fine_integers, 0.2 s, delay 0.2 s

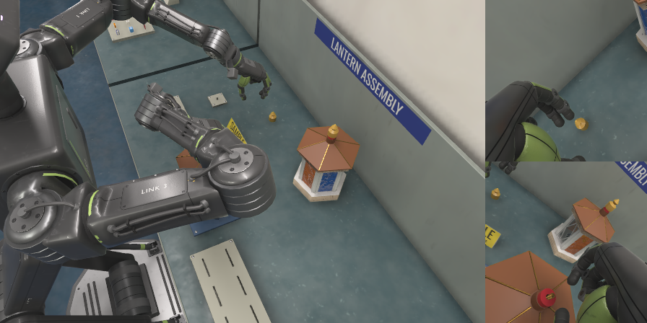R 376 -14 1002, 3 0 -100, 100 -3 3, 17, tips 17 24 106, 17 69 108, 7 43 69, -10 41 59, -22 41 54. L 598 203 927, -1 0 -100, -99 16 1, 44, tips 15 -17 125, 24 -76 125, 6 -76 125, -10 -40 66, -21 -39 59. Base. Camera 217 -588 1731, 24 56 -80, 92 -40 0
37618,-1391,100165,22378,21751,239,1733,1674,2402,10647,1702,6943,10804,651,4328,6902,-1014,4063,5940,-2188,4091,5434,59814,20285,92730,20327,-23844,-73,4400,1463,-1721,12458,2409,-7640,12522,597,-7603,12520,-973,-4035,6620,-2107,-3946,5913,0,0,0

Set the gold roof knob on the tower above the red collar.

39766,-11001,101256,20304,23802,215,1702,1646,2363,10650,1694,6954,10798,651,4328,7402,-1008,4001,6373,-2085,3873,5939,66841,21718,85549,23286,-21031,38,4374,1459,-1733,12459,2414,-7645,12520,595,-7607,12516,-981,-4003,6580,-2152,-3972,5913,1,2,-2
